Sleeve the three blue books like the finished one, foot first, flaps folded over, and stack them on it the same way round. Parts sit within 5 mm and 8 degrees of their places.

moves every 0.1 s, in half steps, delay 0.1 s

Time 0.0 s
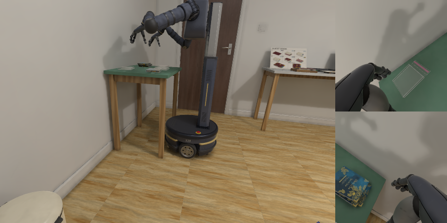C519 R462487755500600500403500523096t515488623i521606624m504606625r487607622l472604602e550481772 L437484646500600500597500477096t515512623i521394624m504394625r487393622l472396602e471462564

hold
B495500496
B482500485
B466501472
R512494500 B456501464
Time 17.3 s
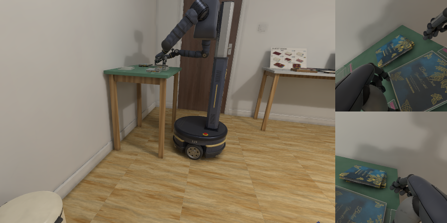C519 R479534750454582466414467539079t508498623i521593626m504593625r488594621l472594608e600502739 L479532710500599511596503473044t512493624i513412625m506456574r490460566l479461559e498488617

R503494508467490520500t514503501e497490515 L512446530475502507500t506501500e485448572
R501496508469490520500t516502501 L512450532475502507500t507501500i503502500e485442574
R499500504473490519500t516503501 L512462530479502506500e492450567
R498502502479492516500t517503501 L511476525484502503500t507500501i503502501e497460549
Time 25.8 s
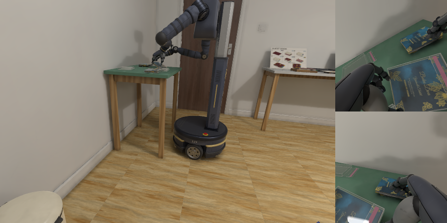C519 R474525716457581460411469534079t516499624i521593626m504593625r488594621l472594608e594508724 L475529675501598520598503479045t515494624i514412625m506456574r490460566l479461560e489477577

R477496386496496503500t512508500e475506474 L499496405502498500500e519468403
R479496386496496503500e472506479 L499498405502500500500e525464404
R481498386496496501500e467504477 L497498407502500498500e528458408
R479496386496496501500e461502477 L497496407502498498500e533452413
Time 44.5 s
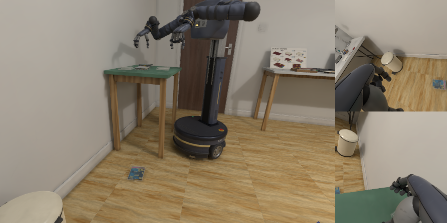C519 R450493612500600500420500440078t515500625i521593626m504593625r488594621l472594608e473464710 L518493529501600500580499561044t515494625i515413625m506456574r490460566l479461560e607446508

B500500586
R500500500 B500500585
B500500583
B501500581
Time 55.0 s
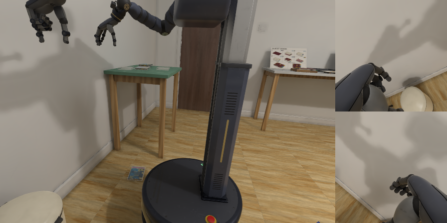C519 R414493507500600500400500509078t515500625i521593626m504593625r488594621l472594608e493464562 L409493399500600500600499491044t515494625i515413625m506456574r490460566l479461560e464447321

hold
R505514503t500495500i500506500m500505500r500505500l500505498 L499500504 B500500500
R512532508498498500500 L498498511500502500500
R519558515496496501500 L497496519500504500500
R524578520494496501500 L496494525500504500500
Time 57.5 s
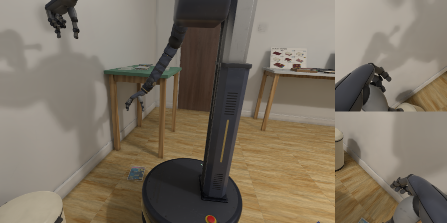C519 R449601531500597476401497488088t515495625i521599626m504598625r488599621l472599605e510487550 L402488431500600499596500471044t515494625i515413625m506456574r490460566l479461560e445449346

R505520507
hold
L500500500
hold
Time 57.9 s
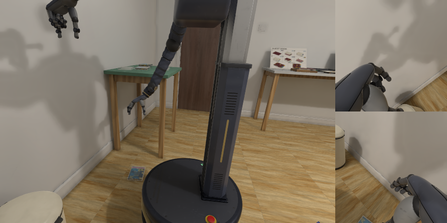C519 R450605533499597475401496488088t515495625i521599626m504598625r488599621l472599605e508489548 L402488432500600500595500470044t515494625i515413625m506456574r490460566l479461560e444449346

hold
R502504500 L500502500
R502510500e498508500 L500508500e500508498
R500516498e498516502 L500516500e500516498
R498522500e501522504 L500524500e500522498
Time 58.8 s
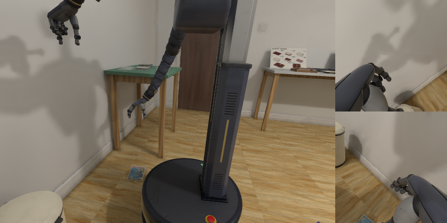C519 R450612533499597475401496488088t515495625i521599626m504598625r488599621l472599605e508496548 L402495433500600500595500470044t515494625i515413625m506456574r490460566l479461560e444455346

R500550500e496550489 L500552500e502548498
R500548500e496546491 L500548500e502544498
R500544500e497544496 L500544498e502542498
R500544500e498544498 L500542498e500542498
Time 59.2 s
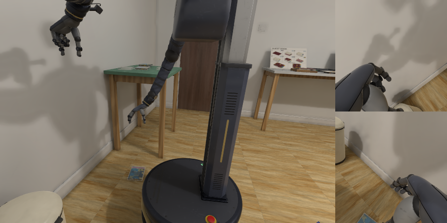C519 R450622532500597475401496488088t515495625i521599626m504598625r488599621l472599605e507507546 L402505433500600500595500470044t515494625i515413625m506456574r490460566l479461560e445465346

R500542500e500544500 L500542500e500542500
R500540500e500542500 L500540500e500542500
R500538500e500538502 L500538500e500540500
R500540500e500540500 L502540500e500540500
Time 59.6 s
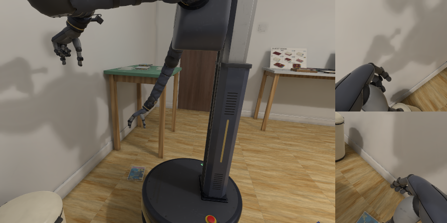C519 R450632533499597475401496488088t515495625i521599626m504598625r488599621l472599605e507516546 L402515432500600500595500470044t515494625i515413625m506456574r490460566l479461560e445475346

R500540500e502540502 L500540500e500540500
R500542500e500542500 L500542500e500542500
R500540500e500540502 L500540500e500540500
R500542500e500542498 L500542500e500542500
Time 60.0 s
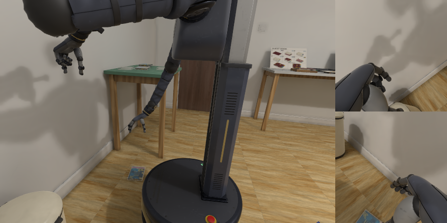C519 R450641533499597475401496488088t515495625i521599626m504598625r488599621l472599605e507525546 L402524432500600500595500470044t515494625i515413625m506456574r490460566l479461560e445483346

R500542500e500542498 L500540500e500542500
R500540500e500540502 L500540500e500542500
R500538500e503540504 L500540500e500540500
R500538500e502540502 L500540500e500540500
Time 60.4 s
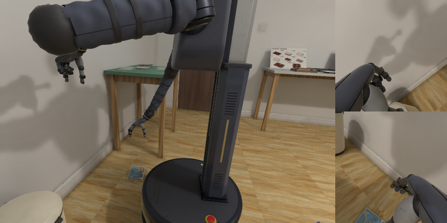C519 R450650533499597475401496488088t515495625i521599626m504598625r488599621l472599605e507534546 L402533432500600500595500470044t515494625i515413625m506456574r490460566l479461560e445493346

R500540500e500540500 L500538500e500538500
R500544500e497542496 L502542500e500542500
R500542500e500542498 L502542500e500542500
R500540500e500540502 L500540500e500540500
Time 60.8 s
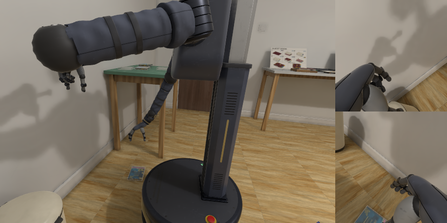C519 R450660533499597475401496488088t515495625i521599626m504598625r488599621l472599605e507545546 L402543432500600500595500470044t515494625i515413625m506456574r490460566l479461560e445504346

R502542500e500542500 L500542500e500542500
R500542498e500542500 L500542500e500542500
R500540500e503540504 L500540500e500540500
R500540500e503542504 L500540500e500542500
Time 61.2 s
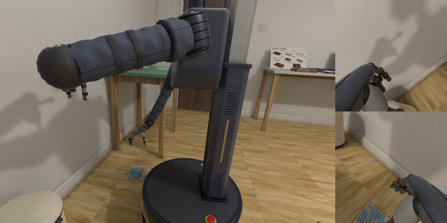C519 R450668532499597475401496488088t515495625i521599626m504598625r488599621l472599605e507552546 L402551432500600500595500470044t515494625i515413625m506456574r490460566l479461560e445510346

R500542500e500542500 L500542500e500544500
R500544500e500542498 L500544500e500544500
R500542500e500542500 L500544500e500542500
R500542500e500542500 L500542500e500542500
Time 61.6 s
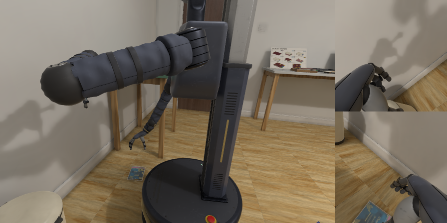C519 R450677532499597475401496488088t515495625i521599626m504598625r488599621l472599605e507561546 L402560432500600500595500470044t515494625i515413625m506456574r490460566l479461560e445520346

R500542502e500542498 L500542500e500542500
R500540500e500542500 L500540500e500542500
R500540498e500540500 L500540500e500540500
R500540500e500540500 L500540500e500540498
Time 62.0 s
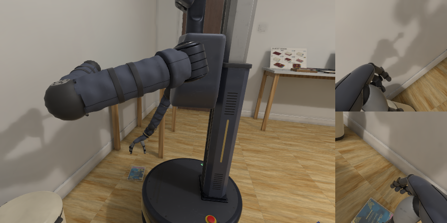C519 R450686533499597475401496488088t515495625i521599626m504598625r488599621l472599605e507570546 L402569433500600500595500470044t515494625i515413625m506456574r490460566l479461560e445529346

R500538500e500540502 L500538500e500540498
R500540500e500540500 L500540500e500540498
R500542500e500542500 L502540500e500540498
R500540500e503540504 L500540500e500542498
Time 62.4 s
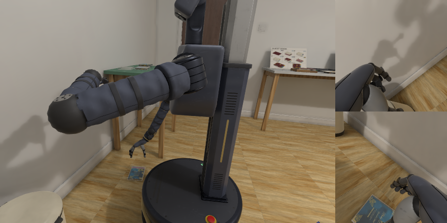C519 R450695532499597475401496488088t515495625i521599626m504598625r488599621l472599605e507579546 L402577433500600500595500470044t515494625i515413625m506456574r490460566l479461560e445537346

R500534500e506536509 L500536500e500540500
R500528502e506532513 L500530500e498536500
R500524502e504524509 L500522500e500526500
R500518500e500518502 L500516500e500518500
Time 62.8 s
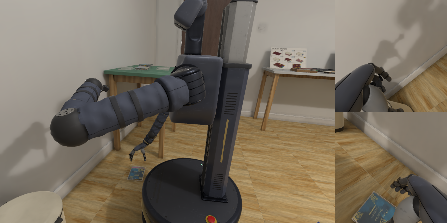C519 R450702533499597475401496488088t515495625i521599626m504598625r488599621l472599605e508587548 L402585432500600500595500470044t515494625i515413625m506456574r490460566l479461560e444546346

R500510498e500510498 L500510500
Re500504498
hold
R500500500
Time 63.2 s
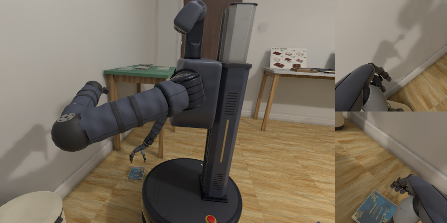C519 R450705532499597475401496488088t515495625i521599626m504598625r488599621l472599605e508589548 L402587433500600500595500470044t515494625i515413625m506456574r490460566l479461560e444548346

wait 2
R500502500 L502502500
R500512500e500512498 L502512500e502512498
R500528500e500528500 L500528500e500528498
R500542500e500542498 L500544500e500542500
R500552500e496550489 L500552500e502548500
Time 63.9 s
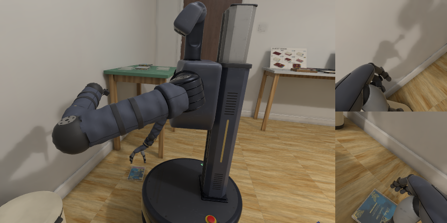C519 R450708533499597475401496488088t515495625i521599626m504598625r488599621l472599605e508592548 L402591432500600500595500470044t515494625i515413625m506456574r490460566l479461560e444551346

R500550500e496548489 L500548500e502546500
R500544500e497544496 L500544500e500542500
R500542500e500542500 L500540500e500540500
R500542500e500542500 L500542500e500542498
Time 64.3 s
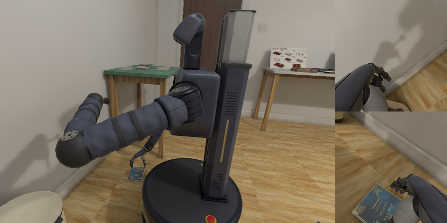C519 R450718533499597475401496488088t515495625i521599626m504598625r488599621l472599605e507602546 L402601433500600500595500470044t515494625i515413625m506456574r490460566l479461560e445561346

R500538500e503538506 L500538500e500540498
R500526500e507528517 L500526500e498534498
Re506514513 L500510500
hold
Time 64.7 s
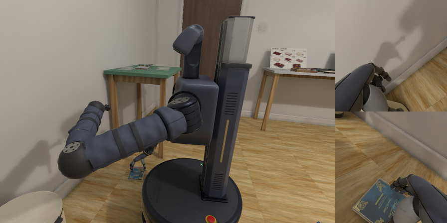C519 R450726532499597475401496488088t515495625i521599626m504598625r488599621l472599605e508610548 L402609433500600500595500470044t515494625i515413625m506456574r490460566l479461560e444569346

hold
hold
hold
Ri500506499m500510500r500508500l499507496
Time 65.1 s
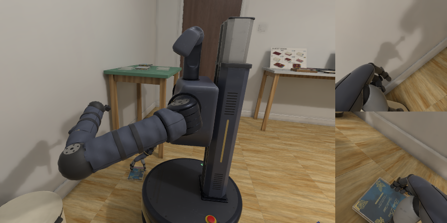C519 R450726533499597475401496488088t515495625i521599626m504598625r488599621l472599605e508611548 L402609433500600500595500470044t515494625i515413625m506456574r490460566l479461560e444570346

Ri502518493m500519496r498519494l498508496
Rm500519496r498519494l496505497
Rm500516495r498517493l496505497
Ri501508496m500511497r499511495l496507495
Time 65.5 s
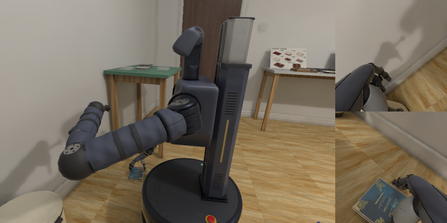C519 R450726533499597475401496488096t515495625i522611622m504615622r486616617l470605602e508611548 L402609433500600500595500470044t515494625i515413625m506456574r490460566l479461560e444570346

Ri501508496m500508498r499509496l497508494
Ri501508496m500506499r499505497
Ri501508495m500506499l499505496
Ri500508495m500505499l499505495
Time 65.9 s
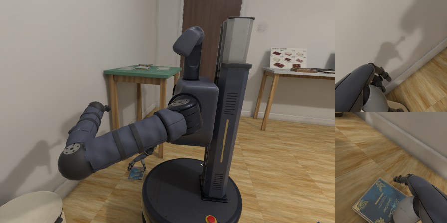C519 R450726533499597475401496488096t515495625i524620618m504628619r485629611l466612597e508611548 L402609433500600500595500470044t515494625i515413625m506456574r490460566l479461560e444570346

Ri500508495m500503499l499505495
Rl498505495
hold
R500502500l498505495
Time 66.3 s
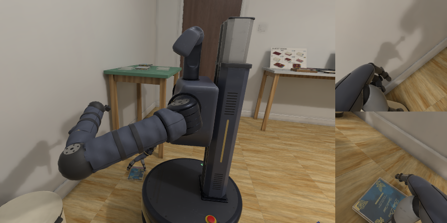C519 R450726533499597475401496488096t515495625i524628612m504633618r485630611l465616594e508611548 L402609433500600500595500470044t515494625i515413625m506456574r490460566l479461560e444570346

R502506498l498505495
R503512495500500498500l499503496
R503518495
R502522498
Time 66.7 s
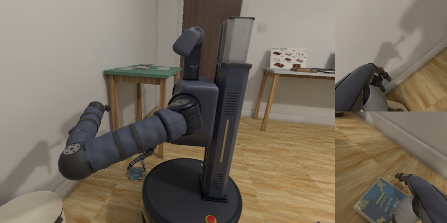C519 R450728532500597475401497488096t515495625i524629612m504633618r485630611l463621589e508612547 L402609433500600500595500470044t515494625i515413625m506456574r490460566l479461560e444570346

R502524500l499503497
R500522500
R500516500
R500512500l500500499
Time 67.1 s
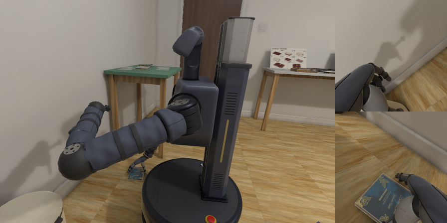C519 R450732532500597475401497488096t515495625i524629612m504633618r485630611l463621588e505616540 L402609433500600500595500470044t515494625i515413625m506456574r490460566l479461560e444570346

hold
hold
Rl499502497
hold
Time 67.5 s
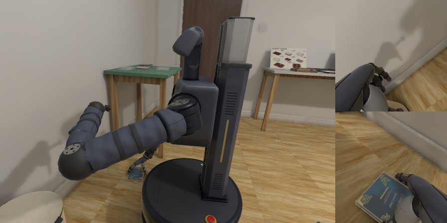C519 R450734532500597475401497488096t515495625i524629612m504633618r485630611l464619590e504617537 L402609433500600500595500470044t515494625i515413625m506456574r490460566l479461560e444570346

Rm500492504r501493505
Rm500485507r503482509
Rm500486506r503482509
Rm500487504r502481507
Rm499486504r502481506
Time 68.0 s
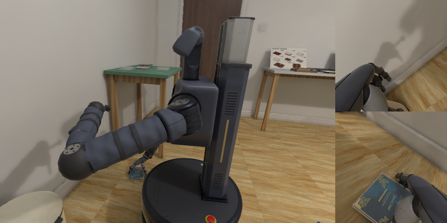C519 R450734532500597475401497488096t516491624i524629612m504619624r487616618l464620590e504617537 L402609433500600500595500470044t515494625i515413625m506456574r490460566l479461560e444570346

Rm499485503r502481505
Rm499486503r502481505
Rm499488502r502481504
Rm499489501r502482504
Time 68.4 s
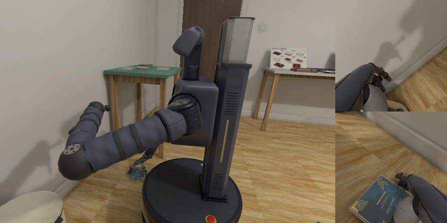C519 R450734532499597475401496488096t517484621i524629612m504612626r487608621l464620590e504617537 L402609433500600500595500470044t515494625i515413625m506456574r490460566l479461560e444570346

Rm500492500r502482504
hold
hold
R502498500
R502492500
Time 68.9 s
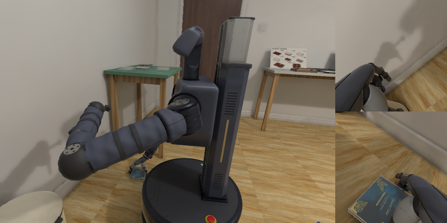C519 R450734532499597475401496488096t518482621i524629612m504609625r488605622l464620589e504617537 L402609433500600500595500470044t515494625i515413625m506456574r490460566l479461560e444570346

R502480500
R500470500
R500468500
R500474500
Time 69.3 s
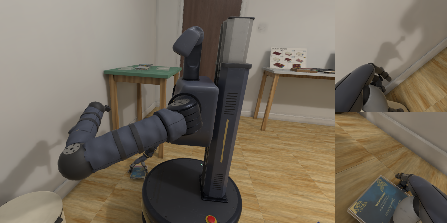C519 R450730532500597475401497488096t518481620i524629612m504608625r488604623l464620589e507614544 L402609433500600500595500470044t515494625i515413625m506456574r490460566l479461560e444570346

R500484500
hold
hold
hold
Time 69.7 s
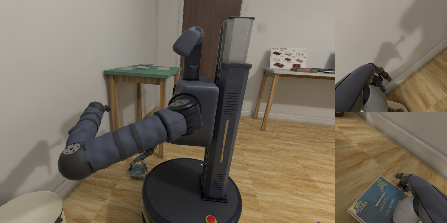C519 R450726532500597475401497488096t518481620i524629612m504608625r488604623l464620589e509611548 L402609433500600500595500470044t515494625i515413625m506456574r490460566l479461560e444570346

R498498500 L500498498
R500494500 L500494498
R500486500e502488500 L500486500e500488500
R500480502e499480496 L500480500e500478500
R498472500e497474496 L500474500e500472500
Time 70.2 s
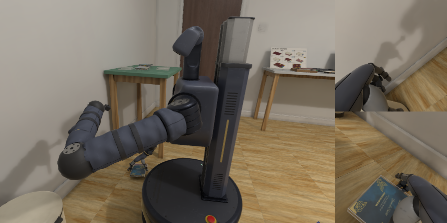C519 R450725532500597475401497488096t518481620i524629612m504608625r488604623l463620589e509608548 L402607432500600500595500470044t515494625i515413625m506456574r490460566l479461560e444567346

R500468500e500468500 L500470500e500468500
R500460500e500462502 L500462500e500462500
R500456500e503456504 L500456500e500458500
R500450500e503452508 L500450500e500456500
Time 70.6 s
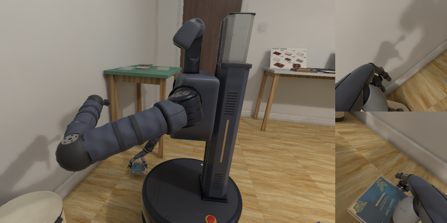C519 R450718532500597475401497488096t518481620i524629612m504608625r488604623l463620589e509603548 L402601432500600500595500470044t515494625i515413625m506456574r490460566l479461560e444562346

R500448500e506450509 L502448500e500454500
R500450500e503452506 L502452500e500456500
R500454500e500456502 L500456500e500456500
R500458500e500458500 L500458500e500458500
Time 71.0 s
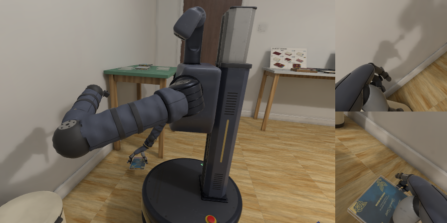C519 R450707532500597475401497488096t518481620i524629612m504608625r488604623l463621589e510592550 L402590432500600500595500470044t515494625i515413625m506456574r490460566l479461560e444552346

R500458500e500458500 L500458500e500458500
R500458498e500458500 L500458500e500458500
R500456500e500458502 L500458500e500458500
R500458500e500460500 L500460500e500460500
